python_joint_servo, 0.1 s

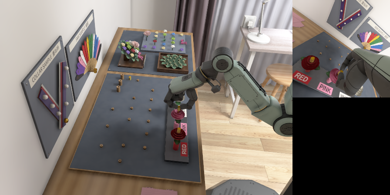R joints -14 -5 137 3 -95 -4, 461 125 134, 0 0 -100, 95 33 0, 1, tips 22 41 128, 25 67 130, 8 54 76, -14 51 67. Torso joints 637. Base. Camera 205 868 809, 37 -68 -63, -86 -50 4
arm.servo_j([-0.240, -0.092, 2.399, 0.056, -1.664, -0.067])
arm.gripper.move(0.001)
arm.move_thumb(0.022, 0.041, 0.128)
arm.move_index(0.025, 0.067, 0.130)
arm.move_middle(0.008, 0.054, 0.076)
arm.move_ring(-0.014, 0.051, 0.067)
torso.move(0.637)
base.move(0.000, 0.000, 0.000)

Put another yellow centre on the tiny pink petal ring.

arm.servo_j([-0.239, -0.101, 2.385, 0.057, -1.640, -0.069])
arm.gripper.move(0.000)
arm.move_thumb(0.023, 0.045, 0.126)
arm.move_index(0.026, 0.063, 0.128)
arm.move_middle(0.008, 0.053, 0.076)
